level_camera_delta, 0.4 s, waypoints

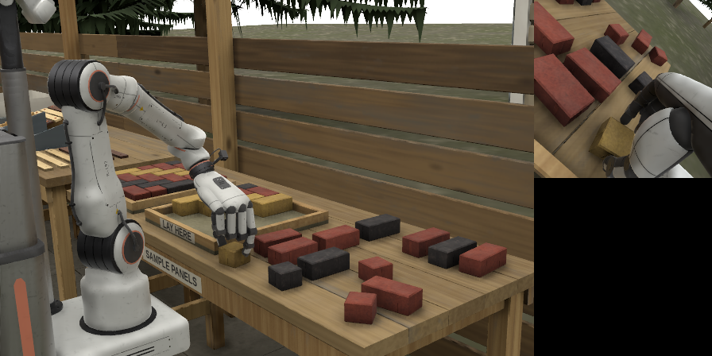R -103 581 1604, 0 100 0, 74 0 -67, 39, tips 21 25 177, 21 108 178, 9 62 105, -14 57 94, -30 56 84. Base. Camera 630, -1 25 97, 100 3 0

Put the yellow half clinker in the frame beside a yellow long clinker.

R500501501500500500494t500507500i500494500m499500500r499500500l501499500 B500500500
